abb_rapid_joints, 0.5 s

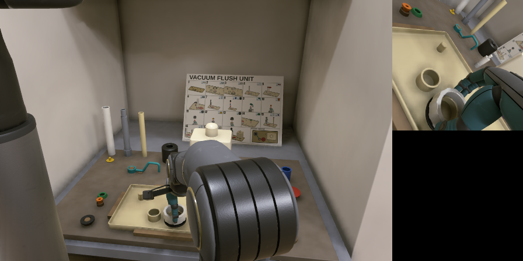R joints -17 -22 5 142 2 24 0, 359 132 57, -1 1 -100, 94 33 0, 52, tips 13 7 105, 17 71 105, 3 72 105. Torso joints 371. Base. Camera -223 -5 541, 91 12 -40, 13 -99 0
MoveAbsJ [-16.7,-22.2,4.5,141.5,2.4,23.8,0.4], vmax, fine, tool0;
g_MoveTo 52.3;
Set_thumb [13.3,6.7,104.5];
Set_index [16.9,71.5,105.1];
Set_middle [3.4,71.9,105.2];
Set_torso [371.3];
Set_base [0.0,0.0,0.0];

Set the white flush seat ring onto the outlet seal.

MoveAbsJ [42.9,-22.4,76.2,125.1,-18.5,56.2,92.9], vmax, fine, tool0;
g_MoveTo 37.8;
Set_thumb [14.3,21.4,103.5];
Set_index [16.2,63.9,104.7];
Set_middle [3.1,63.7,104.0];
Set_base [-0.1,-0.1,0.0];
